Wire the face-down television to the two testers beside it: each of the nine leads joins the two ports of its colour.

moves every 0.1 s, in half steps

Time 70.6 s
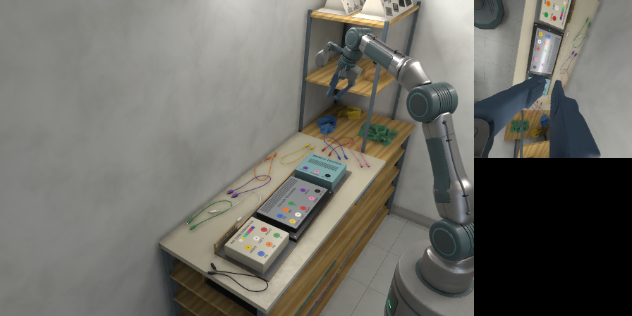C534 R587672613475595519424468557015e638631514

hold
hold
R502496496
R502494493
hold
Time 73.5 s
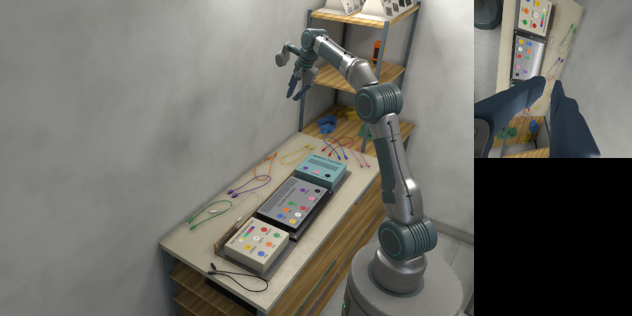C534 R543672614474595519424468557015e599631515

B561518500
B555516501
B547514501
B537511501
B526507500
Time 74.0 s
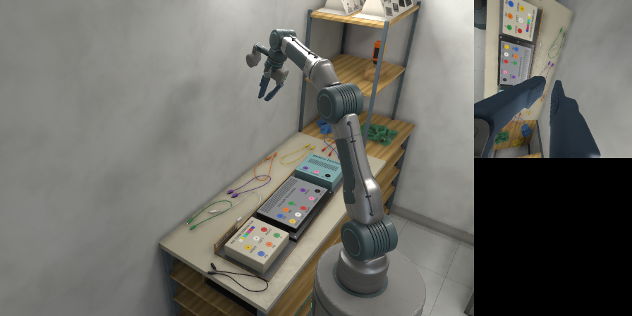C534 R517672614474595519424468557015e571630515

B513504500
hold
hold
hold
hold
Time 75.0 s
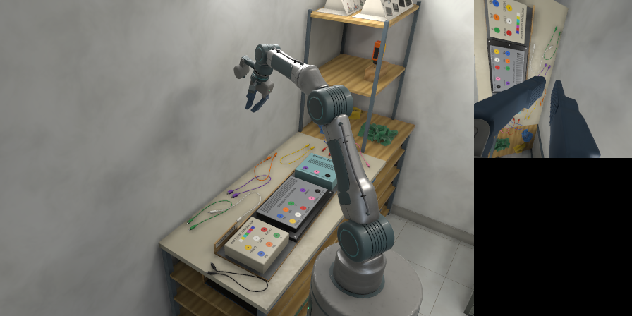C534 R505688616475594521429467562015e563633516

R449628509501520504500
R458632507503520506500
R462634507503520505500
R466636504502522504500
R468636504501522506500
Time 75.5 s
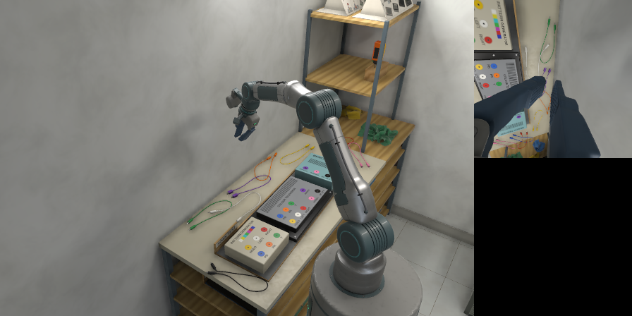C534 R494723619476593527443464574015e557638520

R468636505501520506500
R471636506501520506500
R472636505502520504500
R471638503503520504500
R470636503502520505500
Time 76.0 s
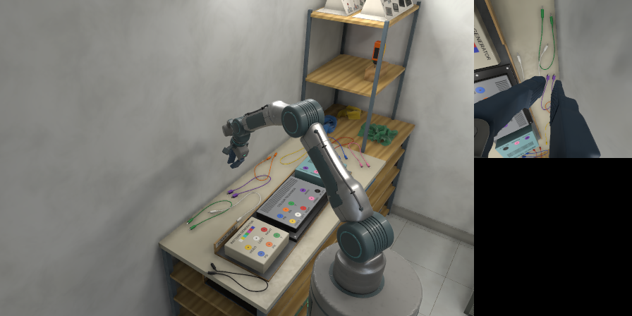C534 R486759620478592532458462583015e547650529

R470638504502520505500
R470636506502520505500
R469636504502520505500
R469636507503520505500
R467636506501518504500
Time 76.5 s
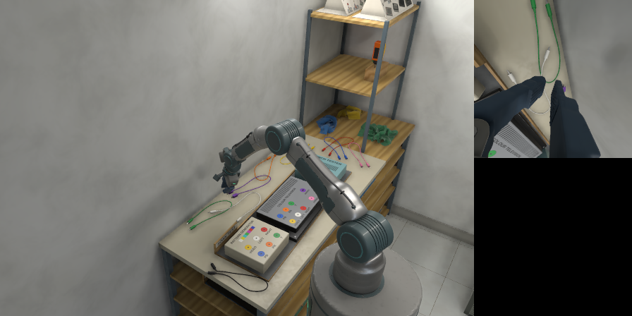C534 R477795622481591536475460588015e535672538

R466632507502514502500
R464624505
R469600503
R479570503502502502500
R489532502
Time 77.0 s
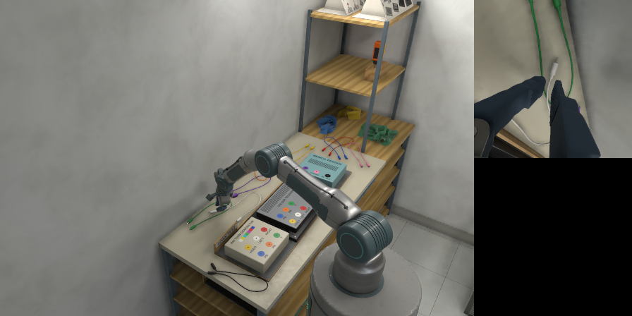C534 R470821624482591537480460589015e527698543

hold
hold
hold
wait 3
R502494498
hold
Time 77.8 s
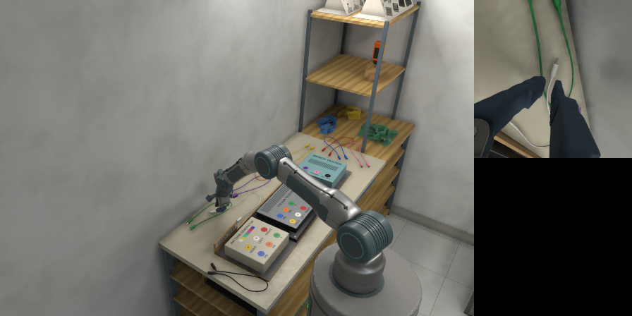C534 R470821624482591537480459589015e527700543

hold
hold
R490508502
R478520509
R474532512500500502500
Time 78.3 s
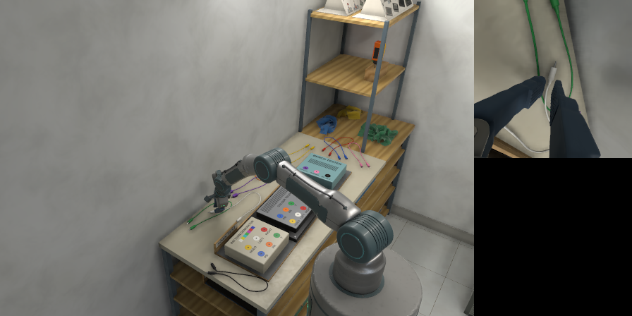C534 R467825625482591537480460589015e526704543

R476534514
R486532514
R493526509
R497518506
R500514502
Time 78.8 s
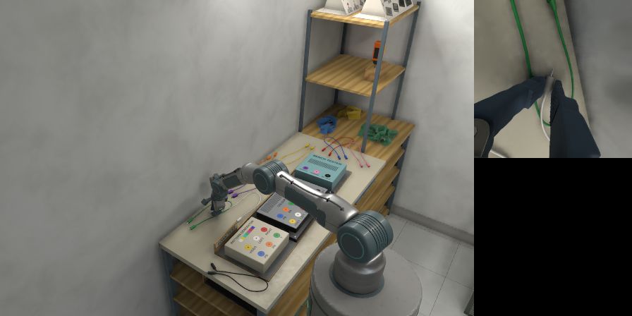C534 R463831628481591537481460589015e525717543

hold
R500512500502500500486
hold
hold
hold
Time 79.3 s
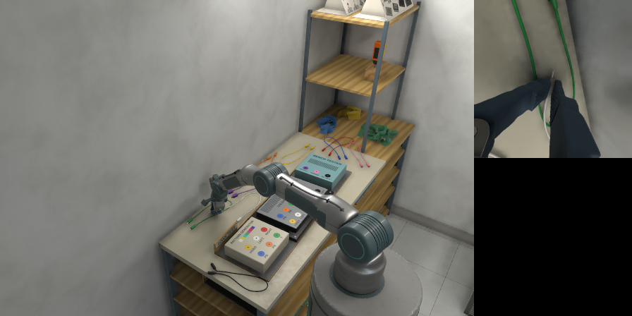C534 R463832629481591537480460589006e525720543

R502504498
hold
R503502496
R505488495
R505468491500502502500
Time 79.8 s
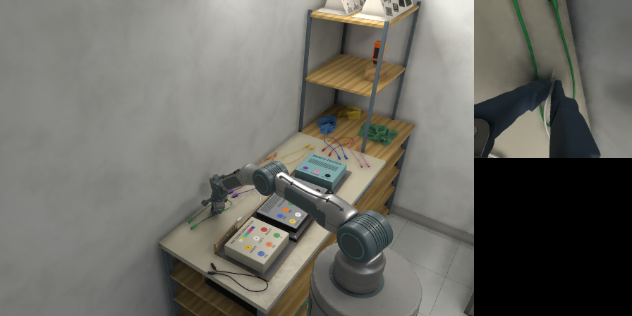C534 R463832629481591538481459589005e525719543

R504428488495508505500
R500398484491514509500
R498394486486520512500
R497414488485524512500
R499450492489516509500
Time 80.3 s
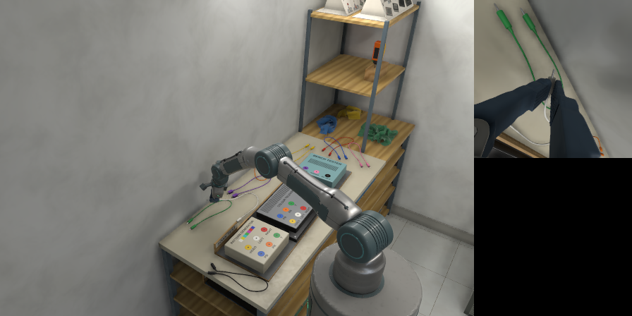C534 R463810626478592532498466594005e526699543

R500478496496506504500
hold
hold
hold
R498472494498504502500
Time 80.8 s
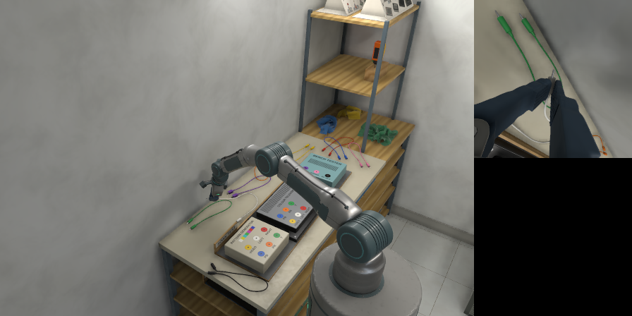C534 R463810626478592532499467595005e527697543

R496444492494510506500
R492412490486520516500
R494398486479530523500
R491386485472536528500
R487384482466538531500
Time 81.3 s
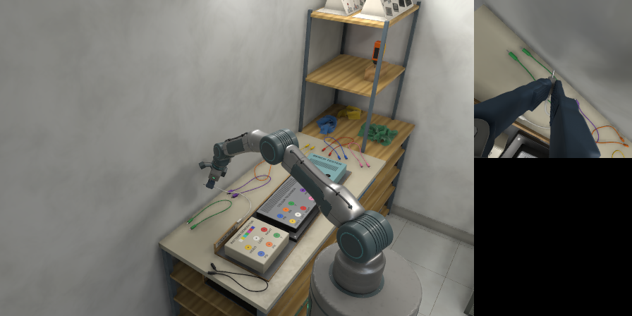C534 R460786623468592523526485595005e531683541

R484382483464538534500
R482382482463536536500
R484380481461534537500
R480380478461532539500
R476380475461528540500
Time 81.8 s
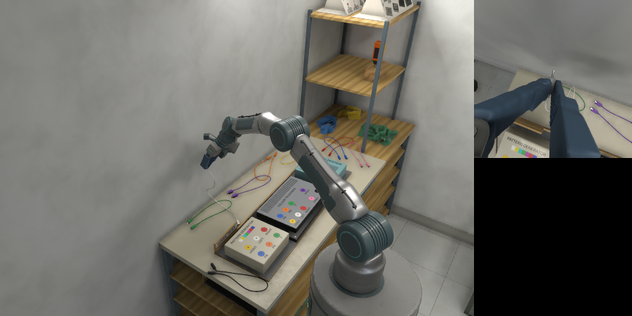C534 R455757619445583507552528580005e539670540

R472384468458524540500
R467398457454520539500
R467414446451518536500
R480442433448516531500
R500464423446514526500
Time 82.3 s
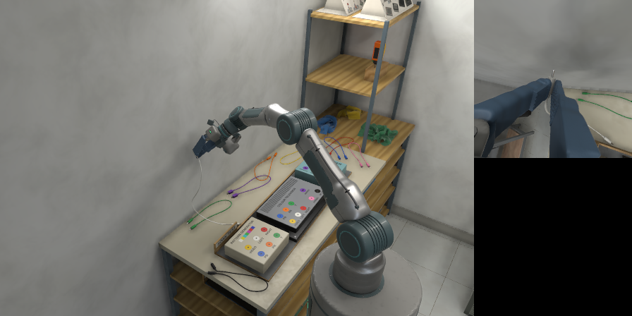C534 R448736607422562489550571549005e544662538

R526486423443516521500
R544492426443518518500
R558496434441520516500
R563496439441520516500
R565500445444522514500
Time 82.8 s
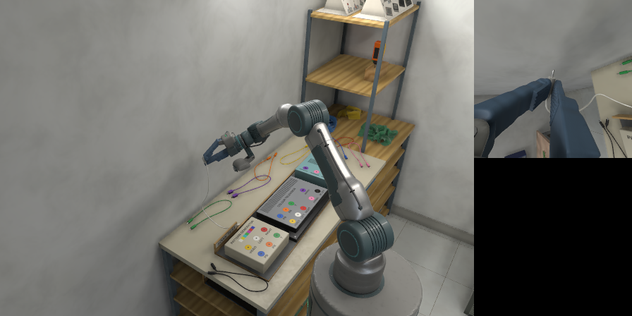C534 R460733591411540479541591498005e552653535

R564502448443524514500
R563510448444524513500
R561516453445524515500
R558526457446526515500
R555534462445528513500
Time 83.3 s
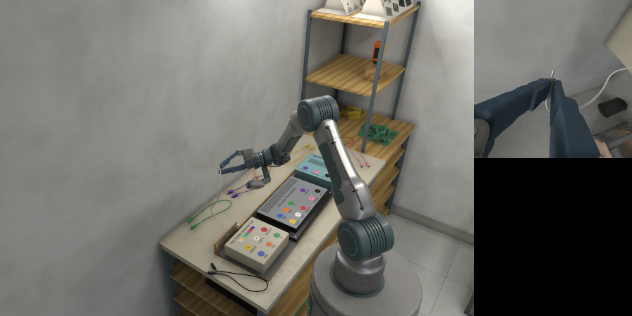C534 R475738580403519487523582447005e560649535

R552540462446528512500
R548546464448530512500
R547554468449532512500
R545560471449532511500
R545566472449534511500
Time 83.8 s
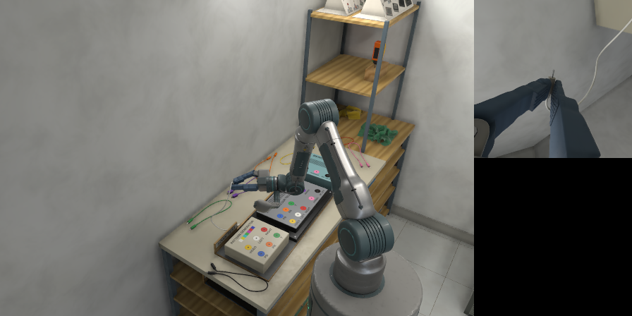C534 R487751573401507509495549413005e561655540

R545572473450536509500
R545580473452538509500
R545588474454538507500
R546600471457536503500
R547612469460532499500
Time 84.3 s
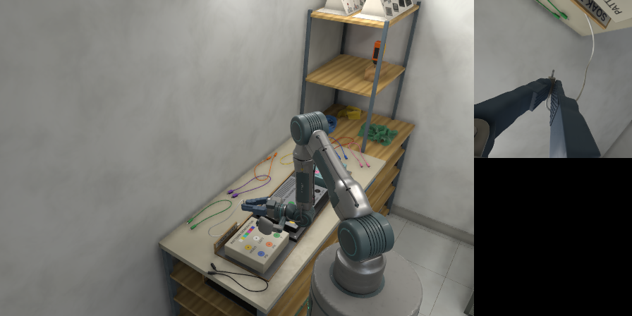C534 R499775566408512538463510408006e557670549

R547620470466524496500
R544618470475516494500
R535598476482510494500
R526570480488506493500
R512536488492502497500
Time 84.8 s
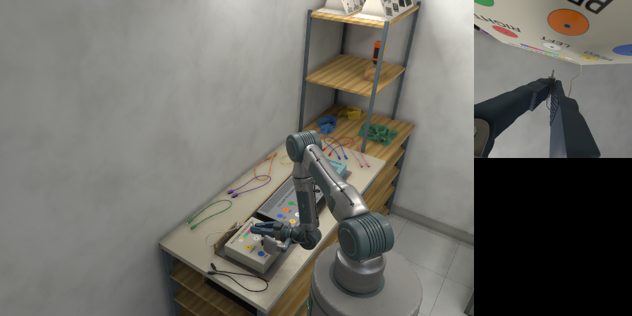C534 R508800560414523545453495412006e555693557

hold
R502498499
hold
hold
hold
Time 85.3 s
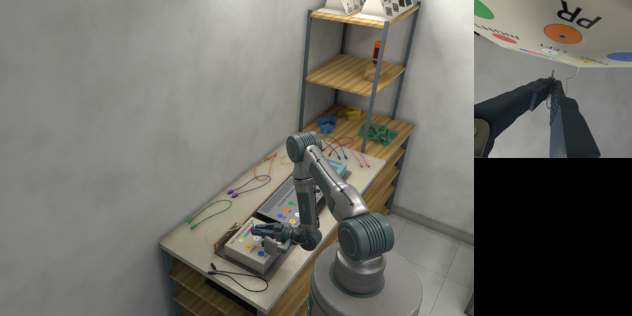C534 R508800560414524545453494412006e555695557

R502504503
R506512508
R509522511
R508524509
R505522506
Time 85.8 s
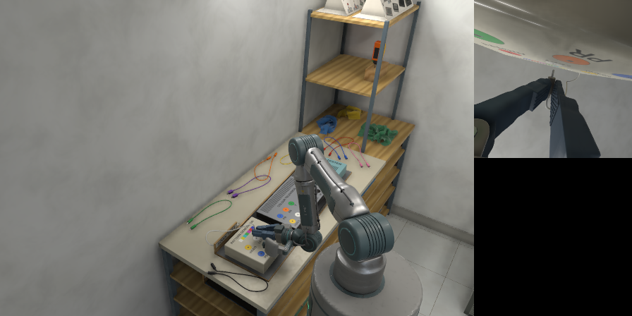C534 R509805563414523545453494412005e557699559

R503518500
R502512499
R502508499
hold
hold
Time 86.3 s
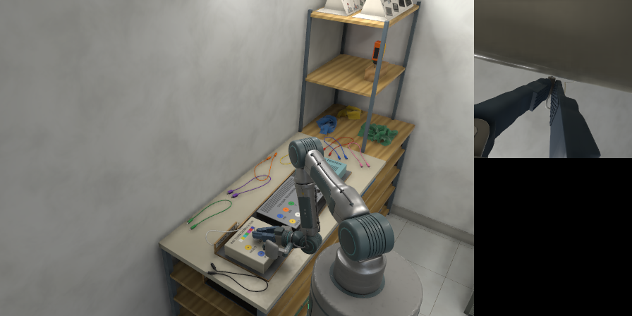C534 R509808563414523545453494412005e558702560

hold
R503504497
R505508496
R506508495
R505506497499500499510
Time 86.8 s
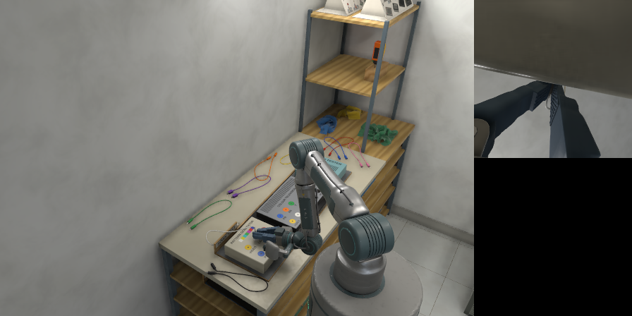C534 R510808563413522545453495412005e558703560

hold
hold
hold
R499498499
R500486494
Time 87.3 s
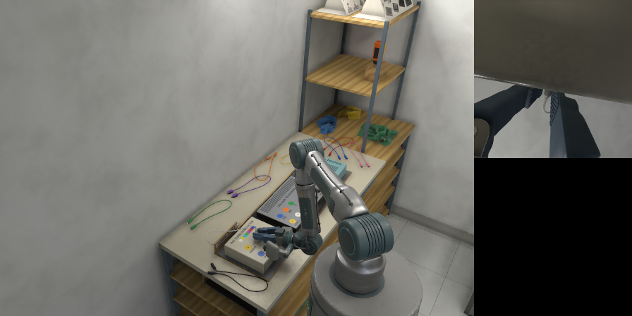C534 R510809563414524544453494412016e559703560

R501478494500500497500
R497472497494500489500
R493474500490500482500
R489476505490500481500
R487486508492500482500
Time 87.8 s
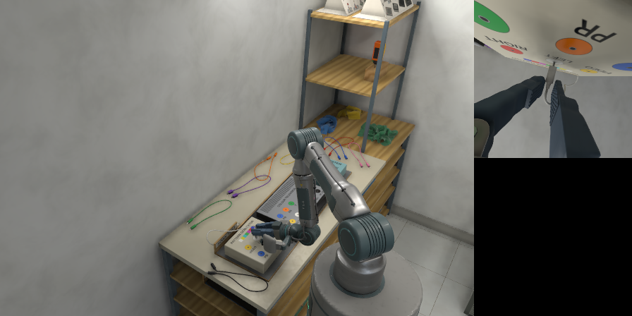C534 R508804563417536543453494412016e556690556

R491492506
hold
hold
hold
R502494504
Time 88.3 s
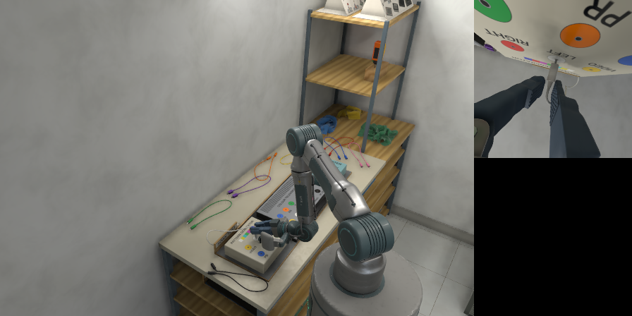C534 R507803564418539542452495412016e554685554

R503490508501500501484
R503492508
hold
hold
hold
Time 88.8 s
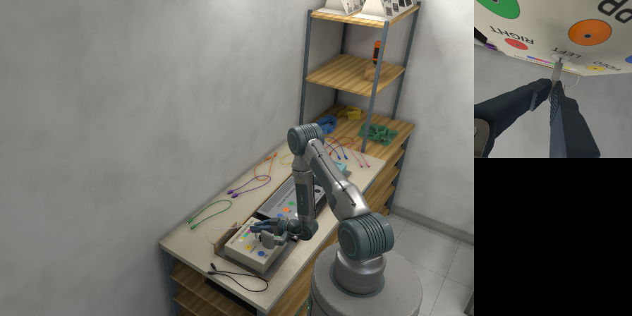C534 R507803565418538542452495412005e555685555

R501496499
hold
hold
R503498500
R503504497
R505510494
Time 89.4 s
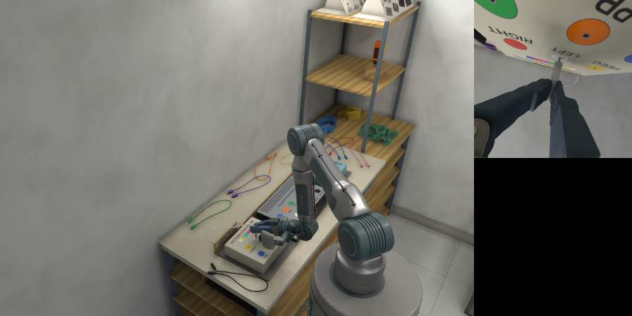C534 R507803565418538542452494412004e555685555

R505518494
R504522495
R504520495
R503514497
hold
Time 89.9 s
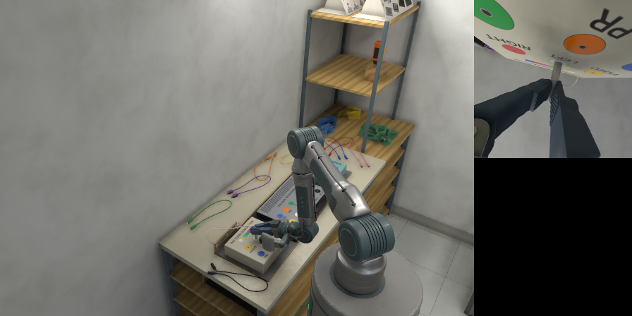C534 R508805565417537543452495412004e555688556

hold
R503502497
R503494497
R503492497
hold
hold
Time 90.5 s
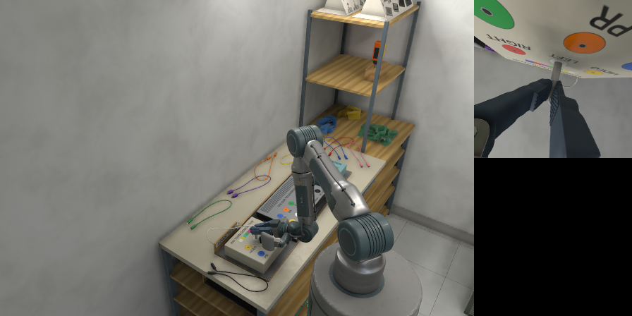C534 R508805565418538542452494412004e555687555

hold
hold
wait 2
R503492497
hold
hold
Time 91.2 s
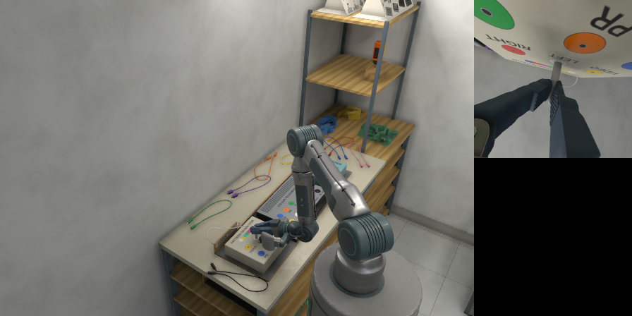C534 R508804565418538542452495412004e555686555

hold
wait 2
R501482499501500501500
R501472499
R501478499501500501500
R503494497
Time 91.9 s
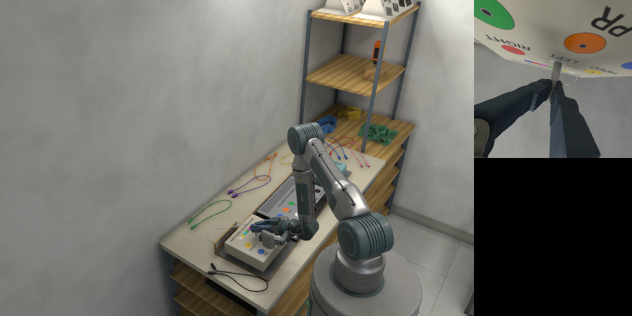C534 R508801565418537543452495412004e556684554

hold
R503502497
hold
hold
hold
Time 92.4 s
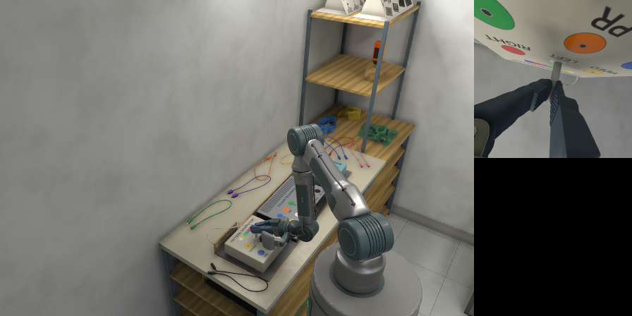C534 R508803565417537543452495412004e556686555

hold
R503500497
R503506497
R503510497
R503510497
R503510497
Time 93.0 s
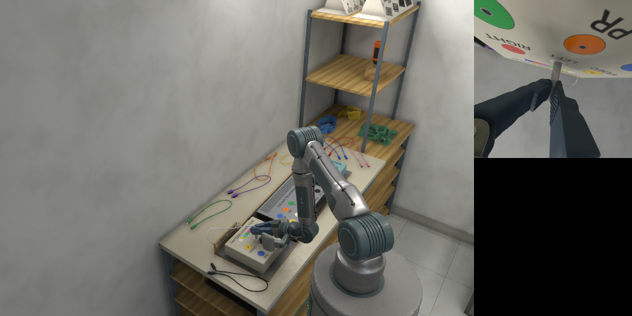C534 R508804565417537543452495412004e555688556

R503514497
hold
R500516497
hold
hold
R500502497
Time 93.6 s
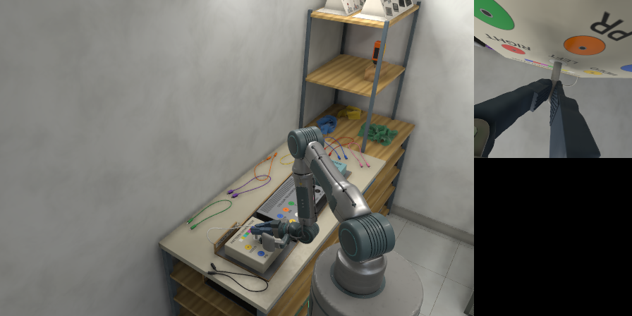C534 R508804565417536543452495412004e555689556

R500492497
R501488496
hold
hold
hold
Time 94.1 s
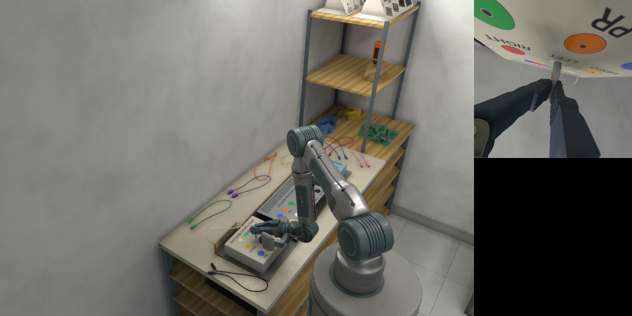C534 R508804565418537543452495412004e555687555

hold
R501508498
R501520498
R503518497
R501520498498500499510
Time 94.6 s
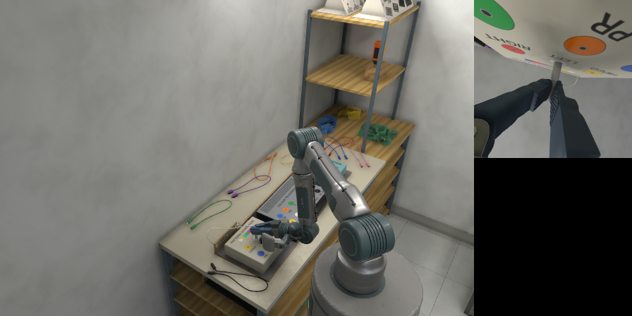C534 R508804565417535543452495412004e555689556

R500514497
R502506497
R509494492
R519484482
R534470474501498496500
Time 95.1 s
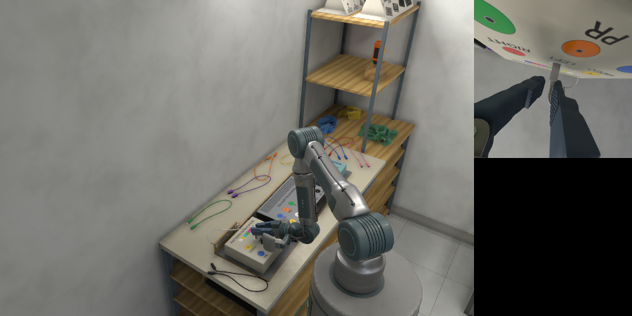C534 R509804564417537543452494412016e557688556

R541460472501494493500
R533462479504484481500
R519468485509472471500
R508476490519466465500
R504482493525462464500
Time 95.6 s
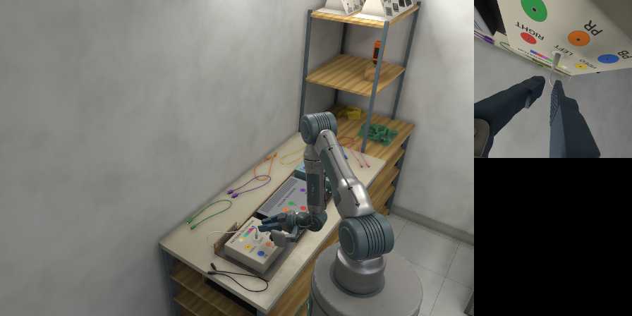C534 R516796559419549532468508406016e565671552

R504486494529460465500
R503486496533460465500
R502486494533460467500
R502486496533458467500
R502486497531458468500
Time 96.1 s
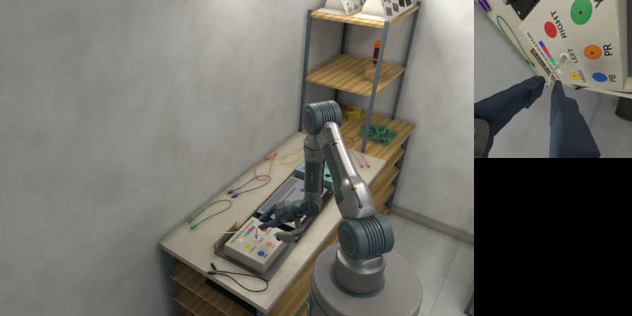C534 R516793559427565520509539408016e565656543

R503486497531458468500
R500486497530458468500
R500488500531458469500
R498488501529456469500
R500488500530456470500
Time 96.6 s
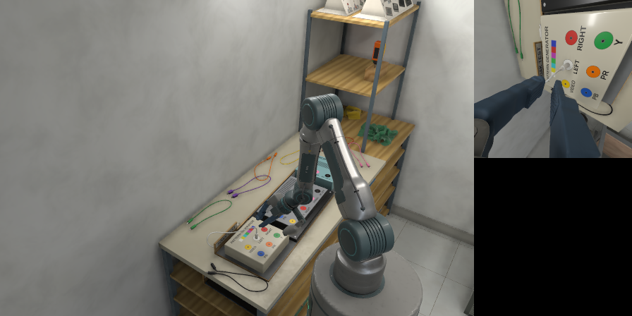C534 R516791559440579514553552434016e562646533

R500486500529456470500
R501486497530456470500
R500486500529456471500
R502486499528456472500
R500482502528454474500
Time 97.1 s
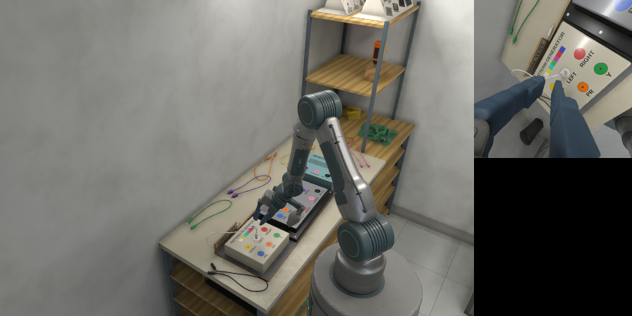C534 R516788559456589515585546475016e558640524

R498478500529450480500
R498476500527448485500
R498474500528448490500
R496472502529448490500
R496472499528448491500
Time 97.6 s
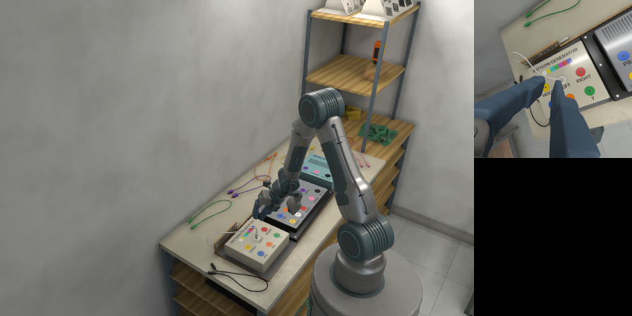C534 R515782560460590519590534527016e558635518

R496472501527446491500
R496474500527448491500
R496476500524456492500
R498480499520466494500
hold
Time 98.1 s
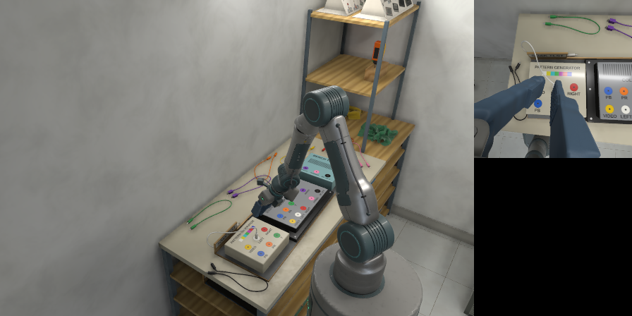C534 R514777561458588522572517567016e560632514

R503496497503494500500
hold
hold
R500496497
hold
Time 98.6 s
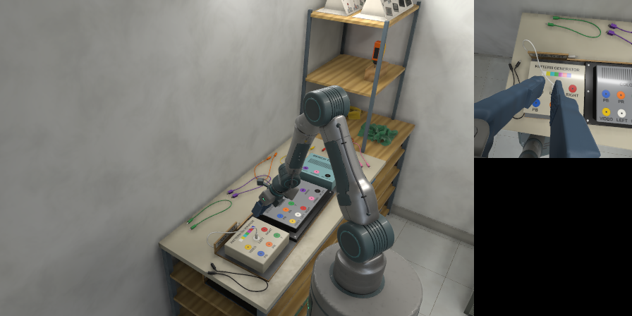C534 R514776561458588522570517569016e560632514

B499497500
B494486500
B488472500
B482458500
B479449500
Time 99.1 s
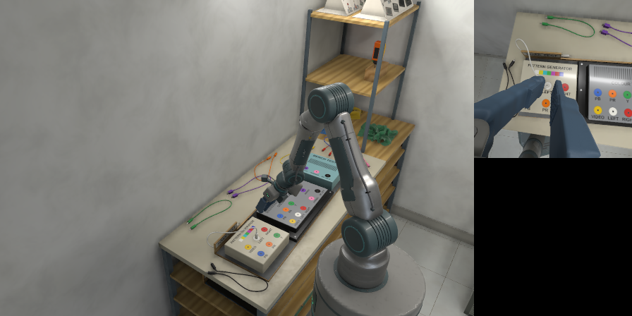C534 R520776569458588522570516569016e567632522

B477445500
B478447500
B481454500
B486466500
B492481500
